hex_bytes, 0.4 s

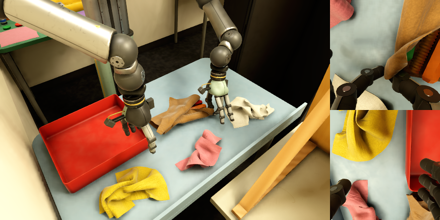R -83 572 450, 5 100 -7, -61 9 79, 95, tips 0 -57 145, 23 55 147, 0 55 147, -23 55 147. L 195 684 678, -2 96 -28, -51 23 83, 0, tips 0 10 147, 23 -77 145, 0 -7 148, -23 -84 143. Base. Camera 714, -1 70 71, 100 2 0

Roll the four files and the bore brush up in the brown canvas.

8047FD8038008008003E18008008008008008008008008008008008008027D783E7807EA7BCFEC800800800800800800800800800800800800800800800
